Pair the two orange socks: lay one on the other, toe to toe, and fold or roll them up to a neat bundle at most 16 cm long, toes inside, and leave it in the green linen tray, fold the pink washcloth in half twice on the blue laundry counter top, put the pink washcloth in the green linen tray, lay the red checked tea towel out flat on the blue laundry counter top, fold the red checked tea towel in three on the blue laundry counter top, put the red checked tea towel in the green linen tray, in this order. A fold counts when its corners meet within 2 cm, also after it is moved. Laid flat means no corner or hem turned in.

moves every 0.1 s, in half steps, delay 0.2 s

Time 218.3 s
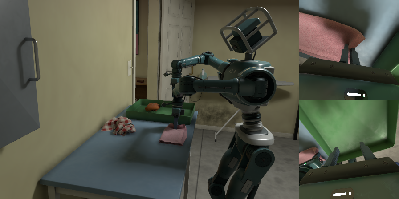C514 R551600681500600500541500591065e611537724 L547636617497599487523514596007e550556553

L498496488502500499500
L496478479505500497500
L493456474510500497500
L492442472510500497500
L495450478508500498500
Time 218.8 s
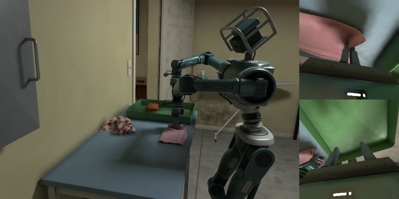C514 R551600681500600500540500591065e611537724 L546633613498599490524511597006e550555549

R500500500 L496462484508500498500
L497480490
hold
hold
hold
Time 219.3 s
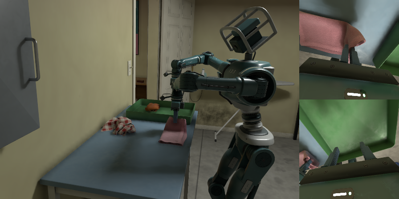C514 R551600681500600500541500591065e611537724 L545623608499600496524504597006e549549538

hold
hold
R498502479500498500500 L497490486506500499500
R497506454498496501500e473482487 L493478470513500495500e505486445
R495508430496496502500e460478480 L488466452520500494500e511484418
R494510415496494500500e448482473 L486462442522500495500
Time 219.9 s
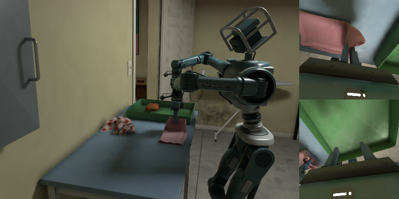C514 R550600678500600499539501592065e610537724 L544621606500600499524501597006e549548536

R495512408494492501500e441482465 L486468442524500494500
R493512404495494503500e439482462 L486480444524500494500
R493512404495494503500e435486453 L488494447524500494500
R493514404494492501500e438488451 L489506454521500493500
R494512406492492502500e441492447 L489516458521500493500
